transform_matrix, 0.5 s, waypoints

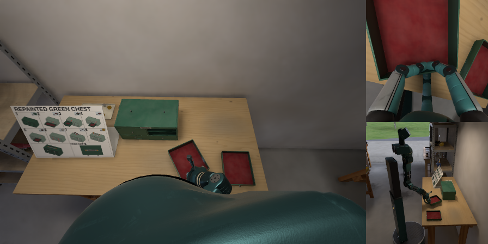R 267 -193 52, 32 -22 -92, -53 -85 2, 0, tips 0 -6 151, 5 3 152, -10 6 152. Base. Head -26 57. Camera 93 -31 876, 49 -23 -84, -43 -90 0
matrix: 0.787 -0.528 0.319 0.267 -0.483 -0.849 -0.215 -0.193 0.385 0.015 -0.923 0.052; gripper: 0.000; thumb: 0.000 -0.006 0.151; index: 0.005 0.003 0.152; middle: -0.010 0.006 0.152
base: 0.000 0.000 0.000
head: -0.447 1.001

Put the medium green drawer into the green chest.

matrix: 0.784 -0.528 0.328 0.267 -0.482 -0.849 -0.214 -0.193 0.392 0.010 -0.920 0.053; gripper: 0.035; thumb: 0.000 0.018 0.134; index: -0.028 -0.016 0.120; middle: 0.023 -0.013 0.123
base: -0.026 0.000 0.001
